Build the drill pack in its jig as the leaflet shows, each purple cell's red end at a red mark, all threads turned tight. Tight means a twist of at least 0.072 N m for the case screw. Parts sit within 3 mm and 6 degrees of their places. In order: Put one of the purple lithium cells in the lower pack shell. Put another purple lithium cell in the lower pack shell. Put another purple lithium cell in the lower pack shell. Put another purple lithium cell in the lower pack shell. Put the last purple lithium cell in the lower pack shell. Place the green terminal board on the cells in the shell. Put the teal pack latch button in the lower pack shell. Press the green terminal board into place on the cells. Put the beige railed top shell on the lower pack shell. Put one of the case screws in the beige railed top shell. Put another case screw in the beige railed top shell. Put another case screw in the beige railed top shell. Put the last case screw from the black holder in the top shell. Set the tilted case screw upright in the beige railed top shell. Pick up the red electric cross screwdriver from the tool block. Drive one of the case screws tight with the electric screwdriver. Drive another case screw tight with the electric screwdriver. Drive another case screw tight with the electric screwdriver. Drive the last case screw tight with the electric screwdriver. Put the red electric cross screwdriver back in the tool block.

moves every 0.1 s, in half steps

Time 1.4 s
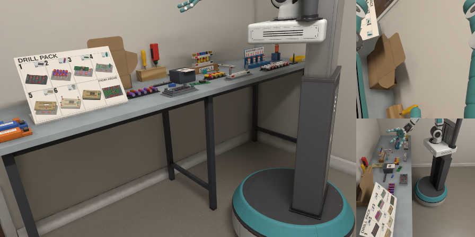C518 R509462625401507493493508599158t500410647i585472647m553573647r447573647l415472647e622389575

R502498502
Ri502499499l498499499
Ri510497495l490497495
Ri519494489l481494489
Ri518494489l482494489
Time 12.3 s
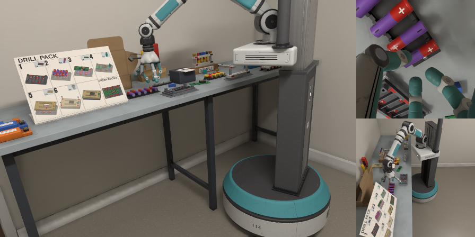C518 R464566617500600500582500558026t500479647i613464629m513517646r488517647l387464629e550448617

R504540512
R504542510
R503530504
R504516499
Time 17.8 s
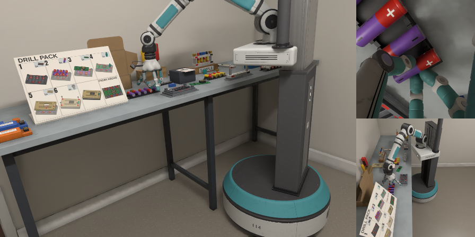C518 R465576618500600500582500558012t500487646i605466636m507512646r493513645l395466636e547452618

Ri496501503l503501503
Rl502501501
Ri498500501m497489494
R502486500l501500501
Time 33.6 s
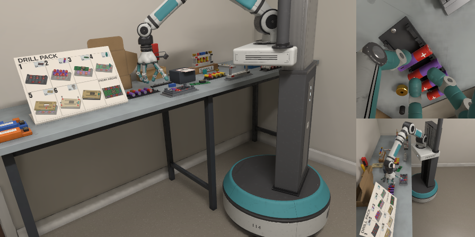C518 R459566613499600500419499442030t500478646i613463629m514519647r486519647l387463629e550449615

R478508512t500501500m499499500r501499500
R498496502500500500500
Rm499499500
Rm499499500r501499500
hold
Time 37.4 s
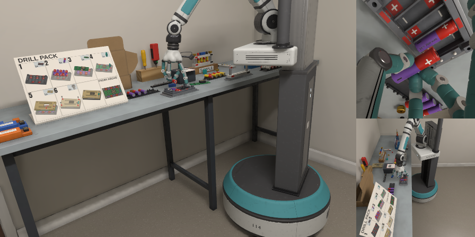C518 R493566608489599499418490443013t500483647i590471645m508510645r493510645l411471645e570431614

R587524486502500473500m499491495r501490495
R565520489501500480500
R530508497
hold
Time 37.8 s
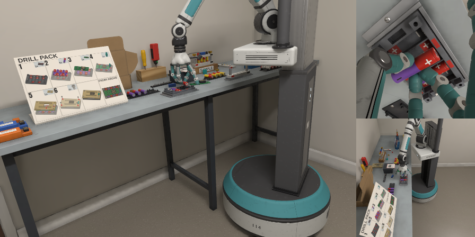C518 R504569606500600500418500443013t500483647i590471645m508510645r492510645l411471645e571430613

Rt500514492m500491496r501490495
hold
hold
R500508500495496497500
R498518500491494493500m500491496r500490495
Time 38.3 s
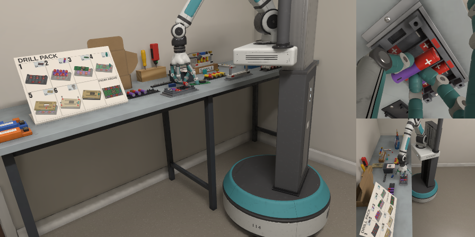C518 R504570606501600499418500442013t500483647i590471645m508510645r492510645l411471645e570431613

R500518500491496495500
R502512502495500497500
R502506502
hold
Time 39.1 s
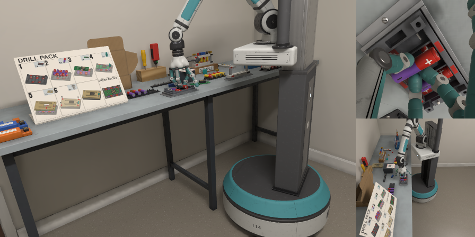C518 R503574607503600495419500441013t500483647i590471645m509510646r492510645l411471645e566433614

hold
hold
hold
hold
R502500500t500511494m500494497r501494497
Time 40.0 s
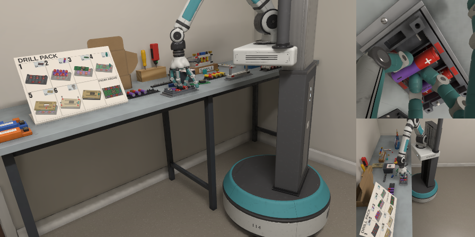C518 R503575607502600497419500441016t500481647i590471645m509511646r491511646l411471645e567433614

R502494502502500500500t500499500m501501500r499501500
R502490500504500501500t500497500m502502500r498502500
R504484499505500505500
R511480502505500503500t500499499i511496493m502503500r498503500l489496494
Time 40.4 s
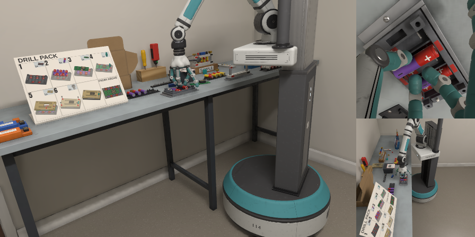C518 R503572607500600500419500441021t500479647i590471645m510513646r490513646l411471645e568432613

R515478506i516495490m502503501r498503501l487496492
R511486504i517494489l487496492
Ri514495490r499502501l487496491
Ri509497493m500501500l490497493
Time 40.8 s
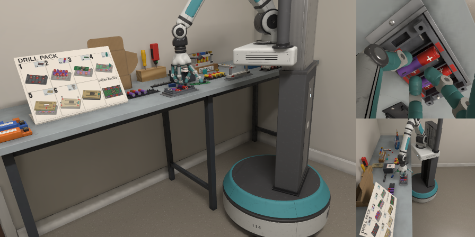C518 R505570608500600500419500441024t500479646i608465633m512515647r488516647l394466635e571430613

R502498500i506498495m500501500l491497493
Rt500501500m499499500r501499500l495498495
Rt500504500m497496500r503496500l497499497
hold
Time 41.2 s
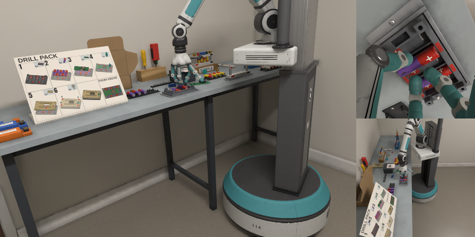C518 R505570608500600500419500441020t500481646i611464630m511514647r489514647l389464631e571430613

Rt500504501m497496500r503496500
Rt500504501m497496500r503496500
Rt500504500m497496500r503496500
Rt500506500m497496500r503495500
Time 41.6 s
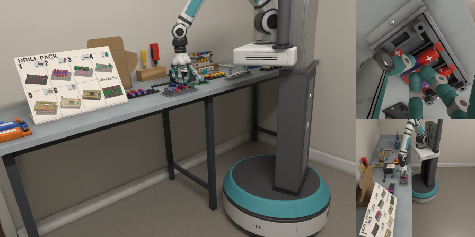C518 R505570608500600500419500441010t500486647i611464630m508510647r492510647l389464631e571430613

Rt500506500m496495500r504495500
Rt500505500m496495500r504495501
Rt500506499m495494501r505494501
Rt500504498m494494499r506494499
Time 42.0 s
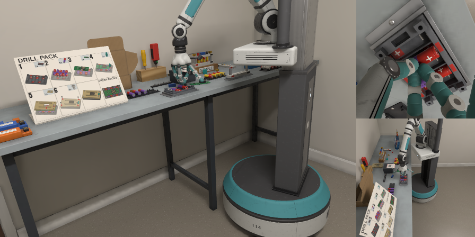C518 R505570608500600500419500441001t500493647i611464630m507506650r494506650l389464631e571430613

R502504502t500512493i499500501m490489491r510489491l500500499
R502510502t500522484i497501503m484481483r517480483l502501502
R502512500t500517489i492503507m487486487r514485488l508503507
R504514499t500510494m491492493r510491493l509503507
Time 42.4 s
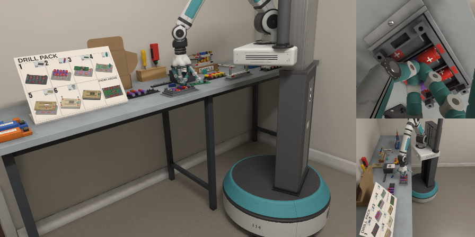C518 R505572608500600500419500441000t500495645i607465634m506503648r494503649l394466636e570431613

R504518501t500502499i492503506m495498498r506497498l508503506
R504520501t500501499i494502504m496499498r505498498l504501503
Ri499500501r504499498l500500499
Rt500502498i499500500l498499498
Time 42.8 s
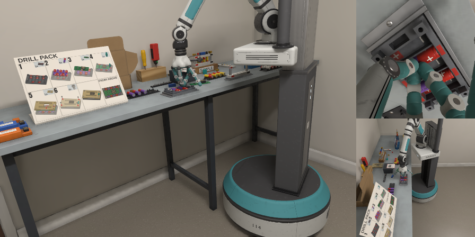C518 R505573607499600500419500441000t500493646i602467639m507504648r495503649l400467640e569432613

Rl496499497
Rt500502498i501500499r504500499l494498495
Ri501500499m496499498r504501499l496499497
R504500501t500497499i504499497m498503499r501505500l496499497
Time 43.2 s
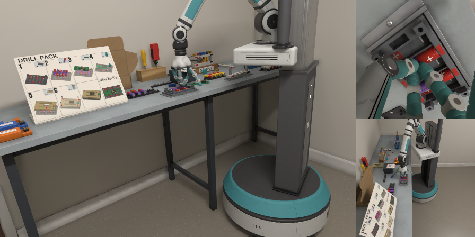C518 R505573607500600500419500441000t500492645i601467638m507504648r494503648l399467639e569432613

R500484502500500500500t500490500i508497494m503509499r496512500l490497492
R472464502500500510500t500485501i510497492m508516501r492516500l490497492
R444450503497500521500i509497493m507513500r490517501l493497494
R432454505497500529500m504508499r495508499l496498496
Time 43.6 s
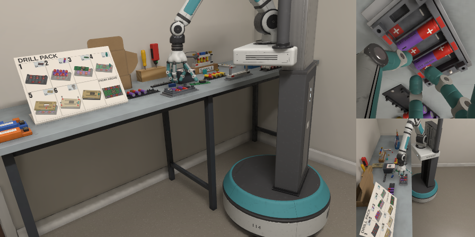C518 R496566608489599499419491441028t500478646i611464631m513517648r487518648l391465632e572430614

R428464504499500533500m501502499l496499496
R419476503500500524500t500500501
R412488504500502512500t500501500r500499499
R410498504500502500500t500501500r500499500
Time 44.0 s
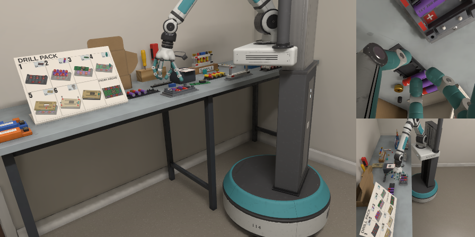C518 R476562608476597499421480442029t500478647i613463629m513518647r487519647l387464629e569432614

R410502504501500492500
R418508505501500482500
R426512504500500474500t500501501m499499500r501499500
R432516503500500476500
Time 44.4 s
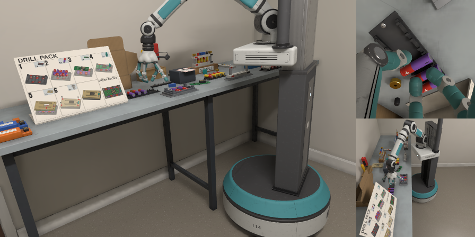C518 R458564608492600499419493442027t500478647i613463629m513517647r487518647l387464629e553446614

R434516503501500480500t500501500
R454510501502500488500
hold
R500496500
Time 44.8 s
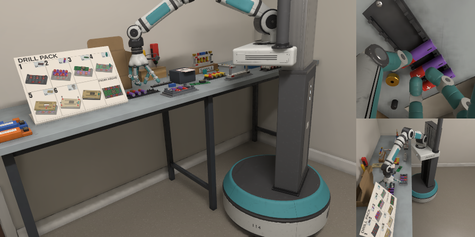C518 R450567609500600501419501442026t500479647i613463629m512517647r488517647l387464629e542459614

hold
hold
R500516500
R500538498
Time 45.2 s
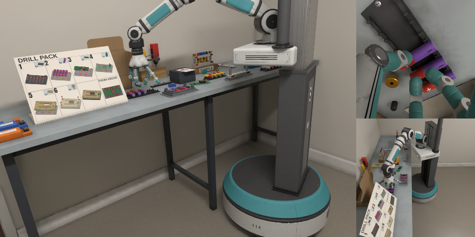C518 R450570609500600501419500442026t500479647i613463629m512517647r488517647l387464629e542460613

R500546498
R500536500498500500500
R502520500
hold
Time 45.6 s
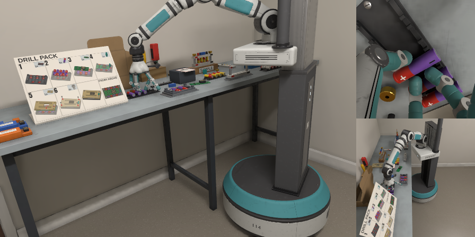C518 R450576608500600500419500442024t500479647i613463629m512516646r488516646l387464629e540464613

R504502499
Rm500502500r499502500
Rm499501500r500501500
Rt500504500m497498500r502498500
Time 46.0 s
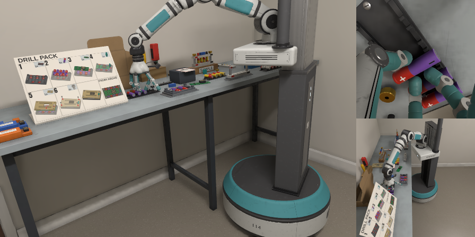C518 R450577608500600500419499442023t500479646i613463629m512515646r488515646l387464629e540464613

Rt500505500r502498501
Rt500505500m498497501r502498501
Rm498497501r503497501
Rt500504498m499498499r502498499l501500501
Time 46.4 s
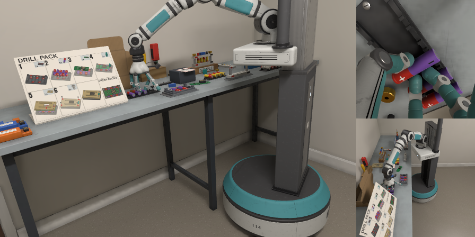C518 R450577608500600500419500442018t500483647i613463629m510513648r490513647l387464629e540464613

Rt500508495i497501503m496494495r504494496l505501504
Rt500513492i494502505m494491493r506491493l506501505
Ri494502505l506502505
Rt500513493i494502505m495491495l506502505
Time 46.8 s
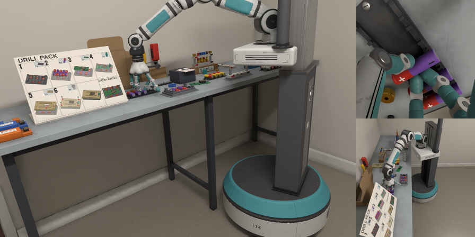C518 R450577608500600500419500442014t500484646i607465634m508512645r492512645l393465634e540465613

Ri494502505m496491495r503491495l506502505
Ri494502505l506502505
Ri494502504l506502504
Ri494502504l506502504
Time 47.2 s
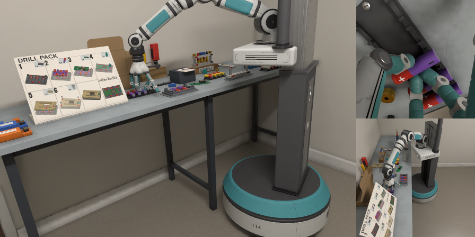C518 R450577608500600500419500442014t500484646i600467639m508512645r492512645l400467639e540465613

R502484502m497491495l507502504
R502464502i495502503r502491495l507502504
R522448500501500506500l507502504
R551440500501500516500
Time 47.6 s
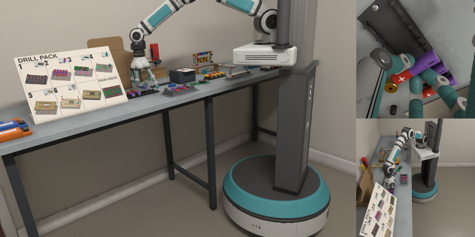C518 R453569608496600500419497442014t500484646i595469642m508512645r492512645l407470643e543459614

R567442499500500524500i496501502m498490495l504501502
R569450501499500531500
R573462500499500531500
R589474502498500523500i497501501r501491496l502501501
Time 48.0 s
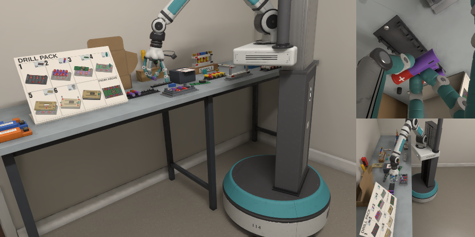C518 R468559609474597499421478442014t500484646i592470644m508512645r492512645l410470645e562437614

R604486502498500512500
R608494503500500502500
R606506501500500490500i499500501m498490496r501490496
R595522501500500476500
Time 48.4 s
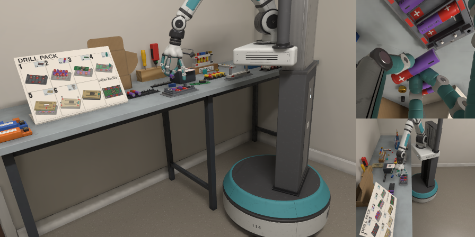C518 R491560609476597498421479442014t500484646i590471645m508512645r492512645l411471645e577427615

R585538500500500464500
R581548501502500461500
R573544500501500469500
R543524501501500484500
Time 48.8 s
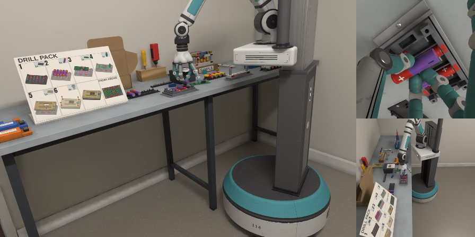C518 R508569610499600500418499442013t500484646i590471645m508512646r492511645l411471645e574428615

R514504502
hold
R502498500i501500499m500490495r501490495
R502502500500500502500
R502512502505498505500
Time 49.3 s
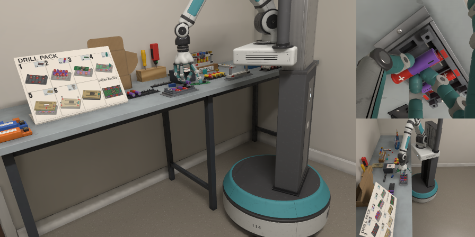C518 R508570610500600500419500442013t500484646i590471645m508511646r492511645l411471645e574429614

R504518501509496507500t500514492i499500500r500490495
R502516500507498505500
R502512498505500503500
R504506499
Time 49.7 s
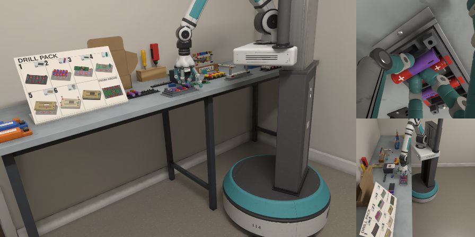C518 R508574610496600505419500441013t500484646i589471645m508511645r492511645l411471645e572430613

R504502499
R504500497
R504500497
R504500499496500499500
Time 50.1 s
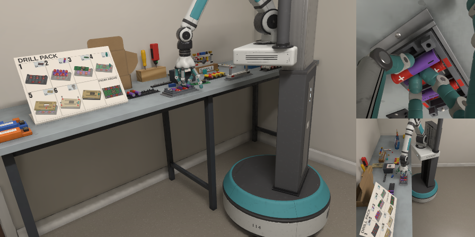C518 R509574609496600506419500441013t500484646i589471645m508511645r492511645l411471645e572430613

R502500502493500497500m501490496r499491496
hold
hold
Rt500513493m499493496r501493496
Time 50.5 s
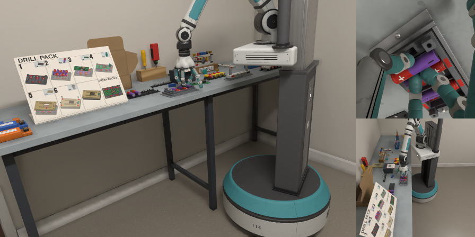C518 R508575610497600503419500441014t500484646i589471645m508511645r491511645l411471645e571430613

R502500500t500506497m500496498r500496498
Rt500499500m501500500r499500500
R502496502r499500500
Rm501501500r499501500
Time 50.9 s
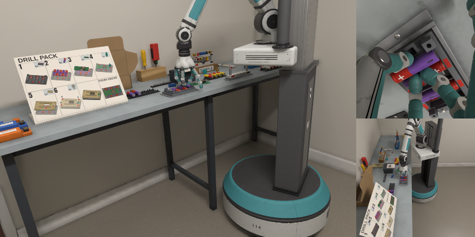C518 R508575610497600503419500441016t500482647i589471645m509512645r491512645l411471645e571430613

R502494500500500498500t500500499m501501500r499501500
R502490500497500496500t500498499m501502500r498502500
R502486502493500497500m502502500
R507480507t500498500i508497496m502503500r499502500l492497496
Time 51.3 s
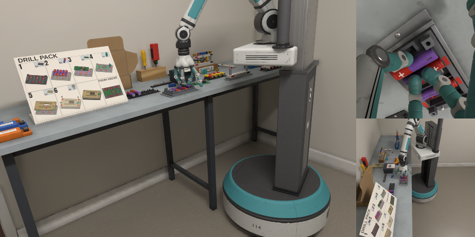C518 R509573610499600501419500441019t500480646i589471645m510513645r490513645l411471645e571430614

R512478510i513496492m502503501r499502501l487496492
R509486507i513496492r499502501l482494488
Ri513496491r499502501l485495489
Ri510497493r499502501l489497492
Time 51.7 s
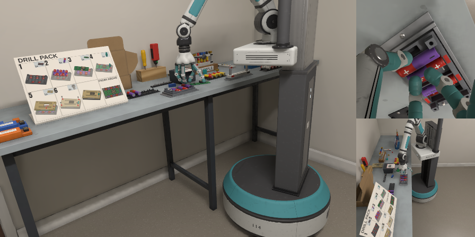C518 R510570611500600500419500441023t500480646i602467637m511516646r489515646l395466636e574428615

Ri508498495l493498494
Rt500501500i507498494m499499500r500500501l495498496
Rt500504500m498497500r503497500
Rr503496500
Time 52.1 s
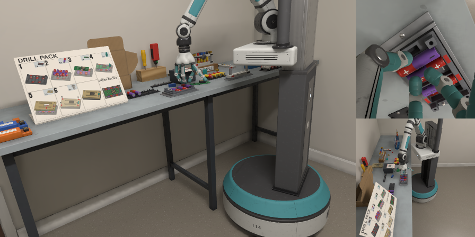C518 R510570611500600500419500441022t500481646i610464632m511515646r488516647l387463629e574428615

Rt500504500m497496500r503496499
Rt500504500m497496500r503496500
Rt500504500r503496500
Rt500504500m497496500r503496500
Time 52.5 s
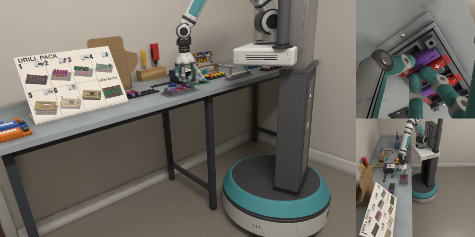C518 R510570611500600500419500441012t500486646i608465633m508511647r492511647l387463629e574428615

Rt500504500m497496500r503496500
Rt500504500m497496500r503495500
Rt500505500m496496499r504495500
Rt500505500m495494502r505494501
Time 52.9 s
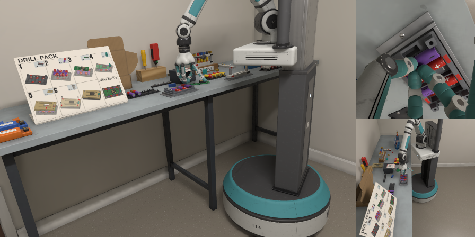C518 R510570611500600500419500441003t500491647i608465633m507507647r493507648l387463629e574428615

Rt500505500
Rt500503498m495495498r506494498
R502504500t500513492i502499498m489488489r512486492l503501502
R502510502t500517489i497501502m486485488r514484489l507503506
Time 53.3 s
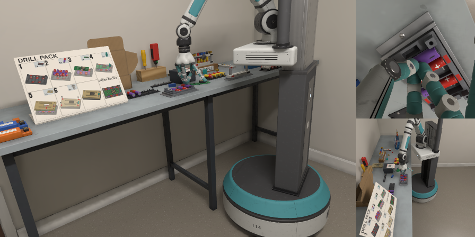C518 R510571611499600500419500441000t500494646i608465633m506504650r494504650l388463630e574428615

R502514502t500510494i492503507m491491493r510490493l506502505
R504516501t500503499i492503506m494497498r506496497l506502505
R504520501t500502499i498500501m495498498r506498498l506502505
R504520501t500503498i503499498r505498498l506502505
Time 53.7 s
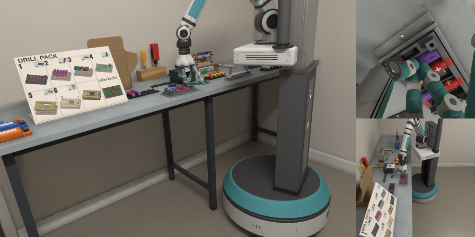C518 R509573611499600500419499441000t500493647i600468640m506503649r494503650l395466636e572430615

R506516501i502499498l505502504
Rl502501501
Rt500503498i501500499r506499498l499500499
Ri499500500m496499498l499500499
R507512503r505499498
